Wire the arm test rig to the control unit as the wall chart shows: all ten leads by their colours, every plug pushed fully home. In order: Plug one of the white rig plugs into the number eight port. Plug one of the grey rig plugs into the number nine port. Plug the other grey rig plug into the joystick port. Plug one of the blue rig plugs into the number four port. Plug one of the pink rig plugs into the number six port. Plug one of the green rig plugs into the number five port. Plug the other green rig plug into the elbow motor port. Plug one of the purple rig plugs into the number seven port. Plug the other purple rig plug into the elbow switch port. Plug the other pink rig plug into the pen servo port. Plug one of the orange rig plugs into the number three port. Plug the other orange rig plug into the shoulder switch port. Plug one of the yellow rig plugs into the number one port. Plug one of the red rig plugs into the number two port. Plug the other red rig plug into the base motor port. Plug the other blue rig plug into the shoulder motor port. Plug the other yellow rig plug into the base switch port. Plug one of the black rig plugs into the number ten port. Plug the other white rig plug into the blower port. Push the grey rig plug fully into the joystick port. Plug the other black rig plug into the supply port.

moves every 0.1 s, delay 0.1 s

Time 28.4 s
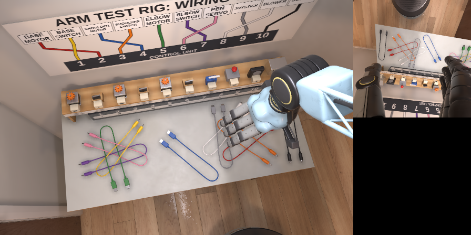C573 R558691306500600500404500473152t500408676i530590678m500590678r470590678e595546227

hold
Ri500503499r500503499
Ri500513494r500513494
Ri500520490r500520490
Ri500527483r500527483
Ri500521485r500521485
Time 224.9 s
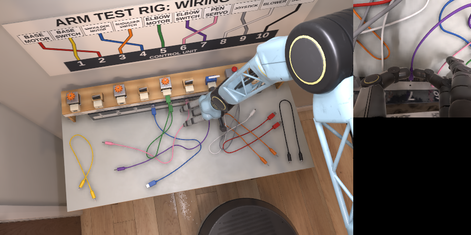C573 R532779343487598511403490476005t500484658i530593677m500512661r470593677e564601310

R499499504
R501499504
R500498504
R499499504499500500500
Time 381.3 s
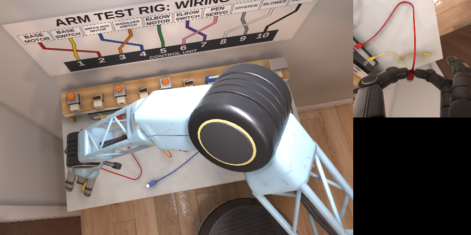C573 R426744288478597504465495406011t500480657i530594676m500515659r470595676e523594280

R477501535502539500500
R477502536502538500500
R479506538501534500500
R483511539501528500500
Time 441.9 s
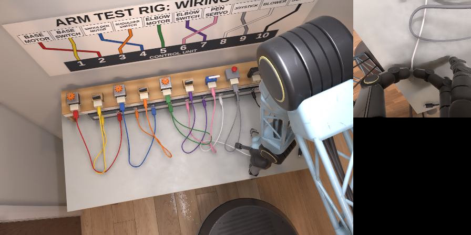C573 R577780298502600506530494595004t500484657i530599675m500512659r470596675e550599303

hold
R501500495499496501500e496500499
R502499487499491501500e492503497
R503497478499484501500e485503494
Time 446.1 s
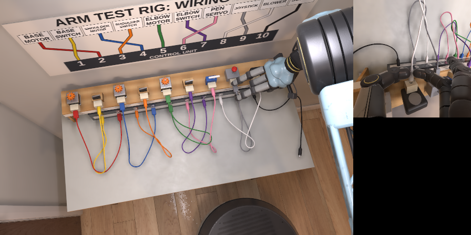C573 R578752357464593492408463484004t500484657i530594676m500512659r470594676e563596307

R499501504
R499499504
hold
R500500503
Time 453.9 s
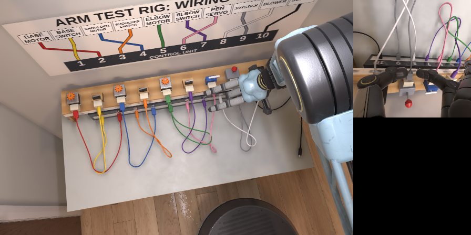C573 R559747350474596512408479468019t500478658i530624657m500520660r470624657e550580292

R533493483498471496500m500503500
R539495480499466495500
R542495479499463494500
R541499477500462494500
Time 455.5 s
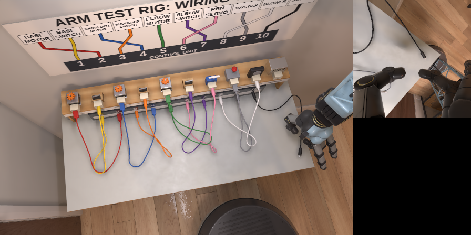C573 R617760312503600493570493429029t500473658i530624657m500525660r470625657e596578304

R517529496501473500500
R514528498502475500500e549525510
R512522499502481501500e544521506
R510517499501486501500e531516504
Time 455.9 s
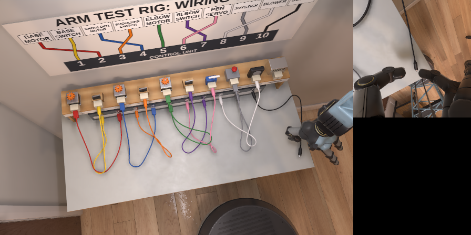C573 R624772310506600497592493462029t500473658i530624657m500525660r470625657e616588309

R504510500501492500500e516510503
Re507503501
R500499500500500500500
hold
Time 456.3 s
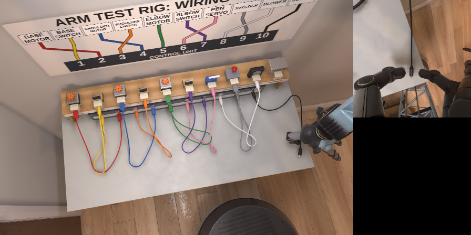C573 R627777310506600499597494475029t500473658i530624657m500525660r470625657e624593310

R500500500
hold
hold
R499508494500499500500t500504500m500497500
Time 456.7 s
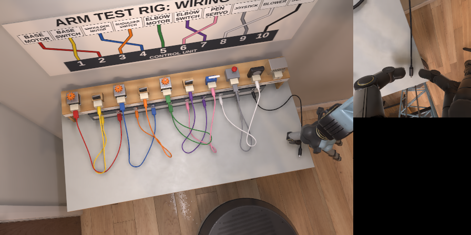C573 R627777310506600498597494475029t500473658i530624657m500525660r470625657e624593310

R498516490500498500500t500506500m500495500
R499518490501498500500t500506500m500495500
R499516493t500499500m500499500
R500513496t500502499i500498502m500495498r500498502
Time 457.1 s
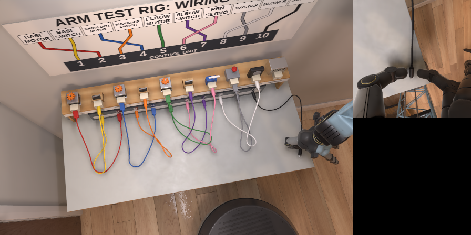C573 R626783307506600499597494478020t500478658i530624657m500521660r470625657e630598312

R499510499t500499500i500501500m500499500r500501500
R500506500
Rt500504498i500497503m500493497r500498501
Rt500509496i500493506m500485493r500494505
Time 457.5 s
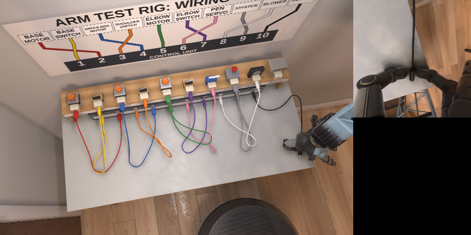C573 R626787306506600499597494478018t500477657i530625657m500519660r470624657e633603313

Rt500509496i500492507m500486493r500491508
Rt500511495i500492506m500486493r500493506
Rt500511496i500492506m500485492r500494504
Rt500512495i500492506m500483491r500495504
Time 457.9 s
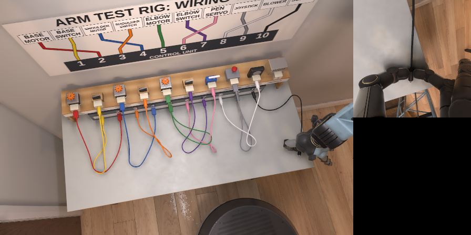C573 R626787306506600499597494478006t500483656i530615665m500512657r470613667e633603313

Rt500512494i500492505m500481489r500497502
R500497500t500512494
R500493500i500496502
R500486500i500494503r500499501
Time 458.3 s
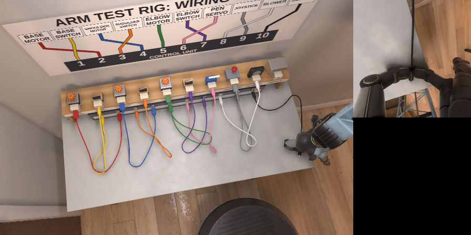C573 R626786306506600499597494478004t500484656i530606671m500512658r470608670e633603313

R500482500i500493504m500480487r500498501
R500487499i500494503r500499500
Ri500495502
hold
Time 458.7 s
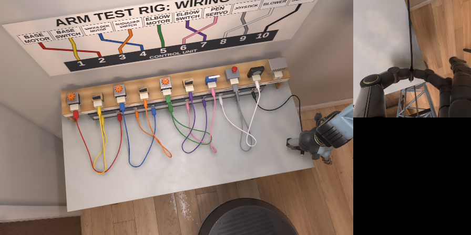C573 R627780306506600499597494477004t500484657i530599675m500512658r470603674e631596311

Ri500496501
hold
hold
R497491499499505500500
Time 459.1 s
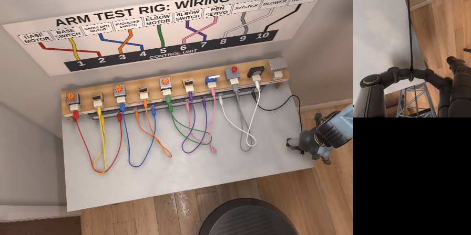C573 R626780306506600499597494478004t500484657i530594676m500512658r470601674e631596311

R493481498499511499500
R490470497500518499500
R488466497499524499500
R490470499499525499500
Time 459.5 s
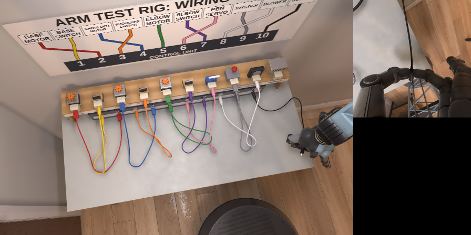C573 R623771305506600497590493458004t500484657i530594676m500512659r470601674e625588308

R490476501499523499500
R492479501499522499500
R493480503499523499500e439487491
R492481505498525498500e440490490
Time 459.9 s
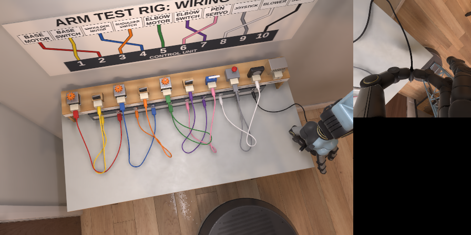C573 R619760305505600495570492429004t500484657i530594676m500512659r470601674e607577303

R491482505498526498500e447493490
R492480505498529498500e446494488
R492480505498529499500e449496487
R491481505498529499500e454500488
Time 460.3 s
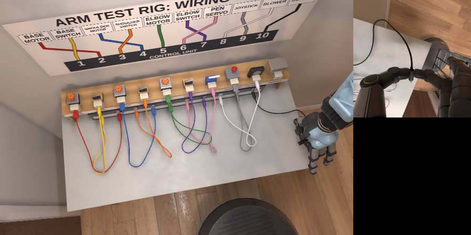C573 R615751307503599491535490407004t500484657i530594676m500512659r470601674e585573299

R491482509497532499500e457503490
R491484514496534499500t500511494m500479485e462508493
R492489520495536500500
R492492524495536501500
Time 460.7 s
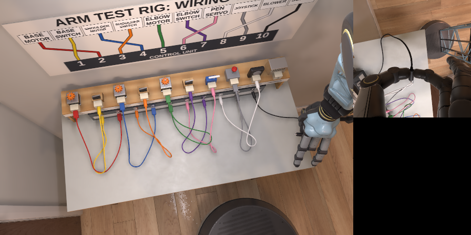C573 R611744312498599486486485402004t500484657i530594676m500512659r470601674e566574294

R493495526494536502500
R493496528494537503500
R492498530495537503500
R492500532496536504500
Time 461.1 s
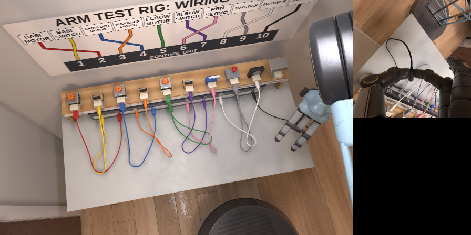C573 R607741324485597482437477426004t500484657i530594676m500512659r470601674e560581297

R492505536496534505500
R492511541497531506500
R492516542498525506500
R494517539499519505500
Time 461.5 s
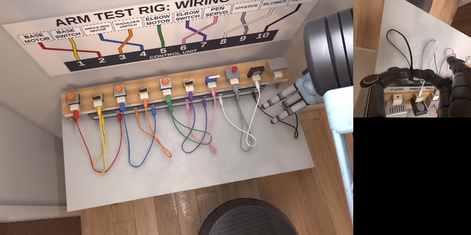C573 R603744341471595487412468466004t500484657i530594676m500512659r470601674e562589303

R494517535500513504500
R495515530500509503500
R496513523501505502500
R498510515
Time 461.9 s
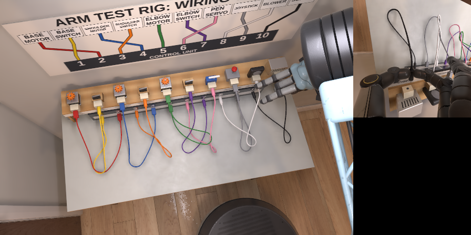C573 R600750355464593491409463483004t500484657i530594676m500512659r470601674e567599310

R499506507
hold
R500500500501501500500
R501500500
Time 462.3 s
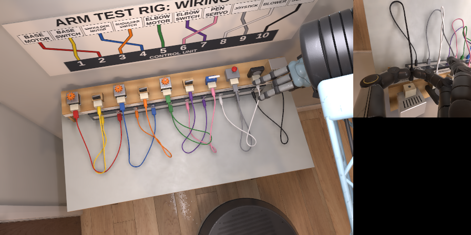C573 R599752358463593492409463483004t500484657i530594676m500512659r470601674e568602312

hold
hold
hold
R500499501
R501499503499499500500
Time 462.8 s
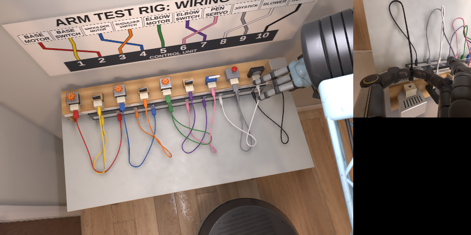C573 R599752358463593493409463484004t500484657i530594676m500512659r470601674e568602312

R501499504t500511495m500479484
R501499504
R501498504
R501498504
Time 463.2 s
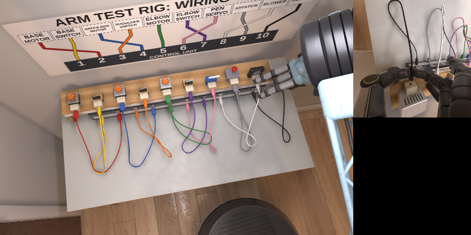C573 R600752360463593492409463483004t500484657i530594676m500512659r470601674e568603312

R500500504
R499502504500499500500
R498503503
R498504503
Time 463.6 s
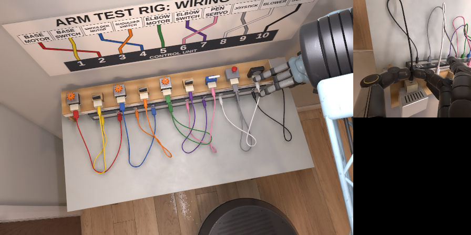C573 R600752362464593491409462483004t500484657i530594676m500512659r470601674e568604312

R498502504
R499500505
R499500504
hold
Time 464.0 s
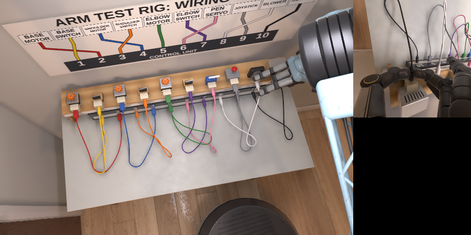C573 R599752363463593491409462483004t500484657i530594676m500512659r470601674e568605313

hold
hold
R499500503
R499500505
R499500507
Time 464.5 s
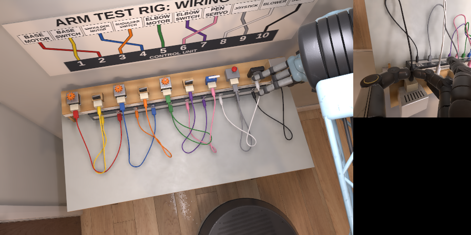C573 R599752363463593491409462483004t500484657i530594676m500512659r470601674e568605313

R499500508
R498500508
R498500508
R498501509
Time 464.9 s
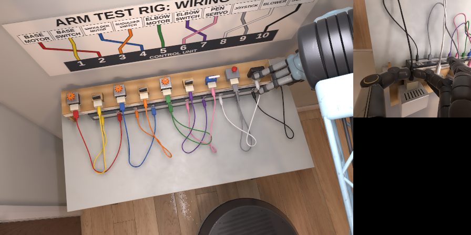C573 R599752364463593491409462483004t500484657i530594676m500512659r470601674e568606313

R498501511t500512493m500481488
R498500511
hold
hold
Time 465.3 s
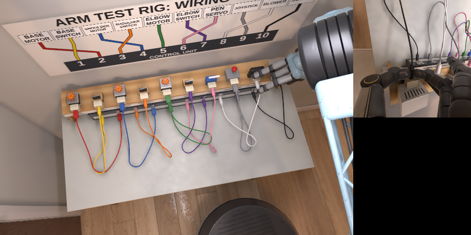C573 R599752365463593491409462482004t500484657i530594676m500512659r470601674e568606313

hold
R499500504t500506497m500490495r500504498
R500500501499500500500t500499500m500499500r500501500
R500500500m500501500
R501499499t500499500r500499501
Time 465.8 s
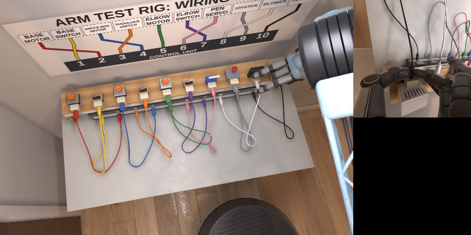C573 R599752365463593491409462481005t500484657i530594676m500512659r470602674e569606313

R504491496t500499500m500501500
R506482493501501499500t500500499i500502499r500502499
R500474487505502496500t500496500i500512494m500504500r500511493
R492471480509503493500t500498500i500517491m500503500r500511493
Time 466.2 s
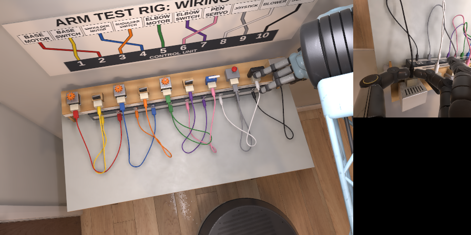C573 R600748364464593492409463482007t500483657i530594676m500514659r470601675e568602312

R483470476513504491500t500495501i500521488m500505500r500515489
R477472475514504490500t500493501i500514491m500507501r500508494
R471477477514503490500t500490501i500512491m500510501r500505496
R466482481513502490500t500488501i500508494m500511500r500505496
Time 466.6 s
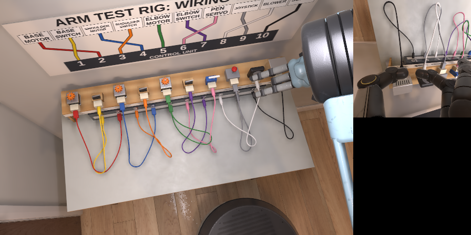C573 R594736355475596510404477482018t500478657i530616664m500519660r470614666e558582296

R464485483513502490500t500488501m500512500
R465487485513501491500t500488505i500502498m500512504r500505496
R472489487510500493500t500489510m500511509r500505496
R480492490507500495500t500493507i500503497r500505496
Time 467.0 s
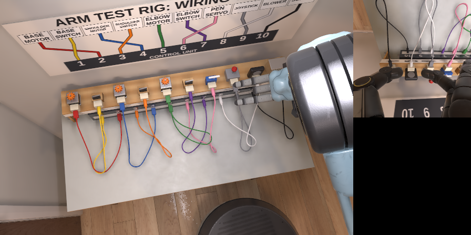C573 R580729348489595530402494482045t500465659i530623659m500533661r470617664e546568278

R489496496504500497500r500505496
R495499499t500498501r500505496
Rt500499500
Rt500501499
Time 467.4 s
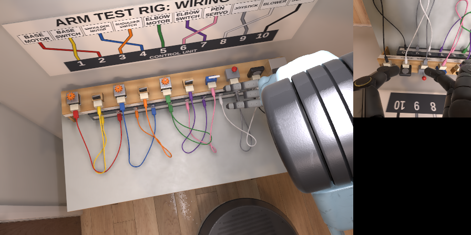C573 R574727345494593537402500482060t500457667i530622659m500541669r470623659e539566270

Rr500502498
Rt500500499
R503498495499500500500t500496505m500503505
R508495485497500500500t500495508m500505508e506491495
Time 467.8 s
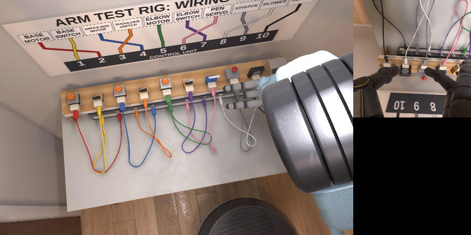C573 R574727345494593536402500482059t500458666i530622659m500541669r470623659e539566270

R512491475496500499500
R514489468494500499500
R515488465493500499500
R516488464493500499500
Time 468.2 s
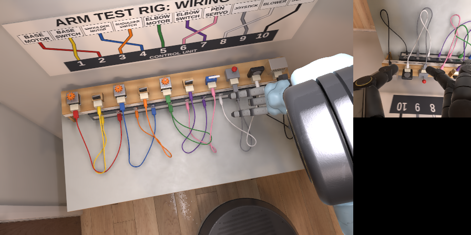C573 R579724335494595531402500482070t500452674i530622659m500546677r470623659e544560266

R515489467493500499500
R511491474494500499500
R507495483496501499500
R503499493
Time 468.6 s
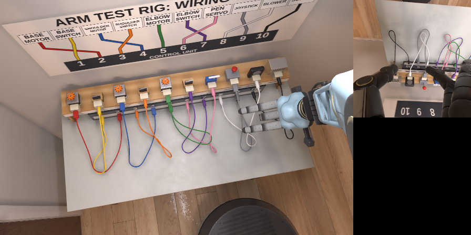C573 R585719321496597523402500482070t500452675i530622659m500546677r470623659e552552260

hold
hold
hold
hold
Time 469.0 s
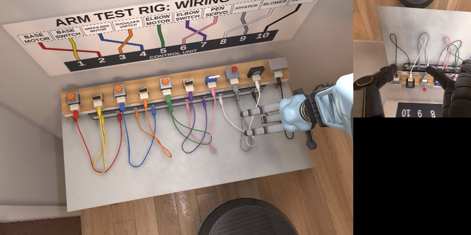C573 R585718320496598521402500482070t500453675i530622659m500546677r470623659e552551260

hold
hold
hold
hold
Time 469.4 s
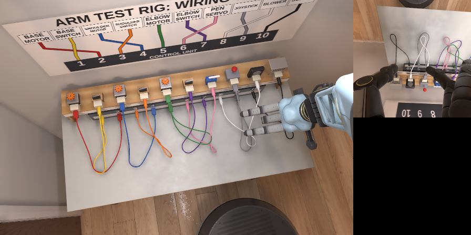C573 R585718319496598521402500482070t500453675i530622659m500546677r470623659e552551260

hold
hold
hold
hold
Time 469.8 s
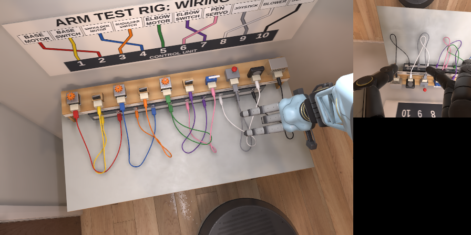C573 R585718319496598521402500482070t500453675i530622659m500546677r470623659e552551260

done
